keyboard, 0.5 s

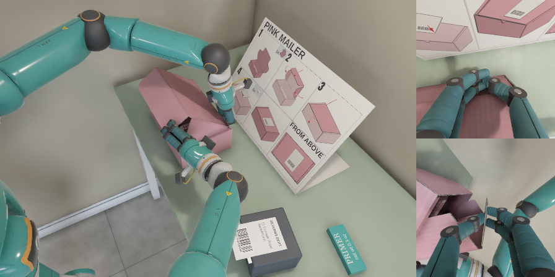R -96 603 531, -58 11 81, -56 -77 -30, 0, tips 0 -7 144, 12 9 146, -12 5 146. L 51 692 641, 17 98 7, 28 2 -96, 0, tips 0 1 143, 12 -1 145, -12 -2 145. Base. Camera 763, -1 77 64, 100 1 0

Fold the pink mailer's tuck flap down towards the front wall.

R> d11 f12 w6 i9 l17 index 0 -1 -1 middle 0 1 0 L> thumb 0 14 6 index 0 -12 5 middle 0 -11 5
